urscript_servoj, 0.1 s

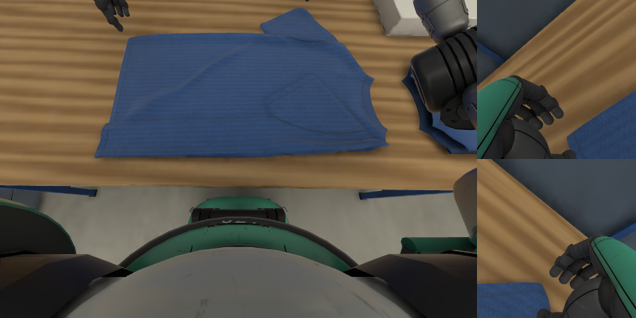R joints 86 22 -48 57 -138 73 -157, 760 -193 70, 0 1 -100, 100 1 0, 40, tips 15 20 125, 21 75 125, 4 74 125, -12 75 122, -28 77 109. L joints -46 122 53 94 81 -47 41, 644 307 67, 0 0 -100, -100 0 0, 40, tips 15 -19 124, 21 -74 125, 4 -75 125, -12 -75 122, -28 -77 109. Torso joints 147. Base. Head 0 58. Camera 170 0 354, 30 0 -96, 0 -100 0
servoj([1.5040, 0.3917, -0.8399, 1.0012, -2.4107, 1.2684, -2.7467]) # right
rq_move(150) # right
set_thumb([0.015, 0.020, 0.125]) # right
set_index([0.021, 0.075, 0.125]) # right
set_middle([0.004, 0.074, 0.125]) # right
set_ring([-0.012, 0.075, 0.122]) # right
set_little([-0.028, 0.077, 0.109]) # right
servoj([-0.8025, 2.1378, 0.9261, 1.6319, 1.4165, -0.8255, 0.7128]) # left
rq_move(149) # left
set_thumb([0.015, -0.019, 0.124]) # left
set_index([0.021, -0.074, 0.125]) # left
set_middle([0.004, -0.075, 0.125]) # left
set_ring([-0.012, -0.075, 0.122]) # left
set_little([-0.028, -0.077, 0.109]) # left
set_torso([0.147])
set_base([0.000, 0.000, 0.0000])
set_head([-0.0008, 1.0136])

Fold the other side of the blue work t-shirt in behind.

servoj([1.4945, 0.3827, -0.8473, 0.9794, -2.4144, 1.2419, -2.7485]) # right
rq_move(148) # right
set_thumb([0.015, 0.019, 0.124]) # right
set_middle([0.004, 0.074, 0.126]) # right
servoj([-0.8189, 2.1417, 0.9161, 1.6305, 1.4005, -0.8035, 0.7278]) # left
set_ring([-0.013, -0.076, 0.122]) # left
set_little([-0.028, -0.076, 0.109]) # left
set_base([0.000, 0.000, -0.0001])
